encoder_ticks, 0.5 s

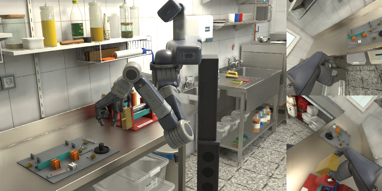R joints 83 50 -73 87 85 -89 -64, 413 -325 165, -7 5 -100, 46 89 1, 51, tips 14 26 125, 25 92 125, 7 92 126, -10 43 56, -22 42 51. L joints 106 57 -40 116 79 -109 -10, 285 464 359, -1 0 -100, -100 0 1, 15, tips 15 -26 124, 15 -68 125, 6 -43 74, -10 -40 66, -22 -39 60. Torso joints 784. Base. Camera -75 1540 768, 19 -95 -26, -98 -19 -3
2987,2611,1217,3032,3011,1033,1317,51,14,26,125,25,92,125,7,92,126,-10,43,56,-22,42,51,3254,2694,1594,3373,2951,810,1933,15,15,-26,124,15,-68,125,6,-43,74,-10,-40,66,-22,-39,60,784,0,0,2048

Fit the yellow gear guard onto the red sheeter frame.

3010,2610,1227,3014,3019,1020,1286,36,17,36,121,23,70,124,6,69,123,-10,44,55,-22,42,51,3255,2695,1596,3380,2954,807,1939,15,15,-26,124,15,-68,125,6,-43,74,-10,-40,66,-22,-39,60,784,-2,-2,2047
